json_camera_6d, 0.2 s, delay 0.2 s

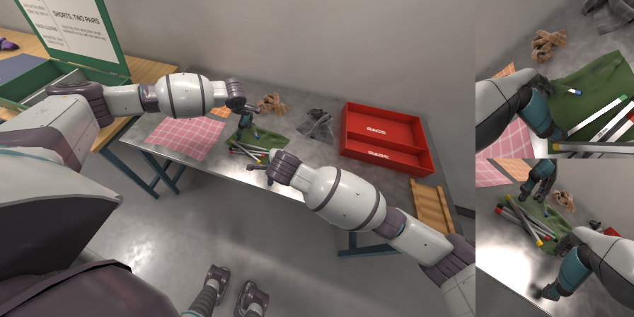R 150 55 735, 4 57 82, 26 -80 54, 90, tips 21 3 153, 30 113 155, 6 113 154. L 28 -138 840, -10 72 69, -38 61 -69, 93, tips 21 -2 153, 29 -117 154, 6 -114 154. Base. Head 24 57. Camera 670, 0 -54 -84
{"right": {"position": [0.150, 0.055, 0.735], "rotation": [-0.966, -0.190, 0.177, 0.256, -0.802, 0.539], "gripper": 0.090, "thumb": [0.021, 0.003, 0.153], "index": [0.030, 0.113, 0.155], "middle": [0.006, 0.113, 0.154]}, "left": {"position": [0.028, -0.138, 0.840], "rotation": [0.920, 0.329, -0.214, -0.380, 0.611, -0.694], "gripper": 0.093, "thumb": [0.021, -0.002, 0.153], "index": [0.029, -0.117, 0.154], "middle": [0.006, -0.114, 0.154]}, "base": [0.000, 0.000, 0.000], "head": [0.421, 1.001]}

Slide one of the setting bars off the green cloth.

{"right": {"position": [0.151, 0.056, 0.737], "rotation": [-0.965, -0.189, 0.179, 0.258, -0.797, 0.547], "gripper": 0.089, "thumb": [0.021, 0.003, 0.153], "index": [0.029, 0.111, 0.155], "middle": [0.006, 0.113, 0.154]}, "left": {"position": [0.029, -0.172, 0.865], "rotation": [0.928, 0.311, -0.205, -0.363, 0.628, -0.689], "gripper": 0.090, "thumb": [0.021, -0.003, 0.153], "index": [0.030, -0.113, 0.154], "middle": [0.006, -0.113, 0.154]}, "base": [0.000, 0.000, 0.000], "head": [0.420, 1.001]}
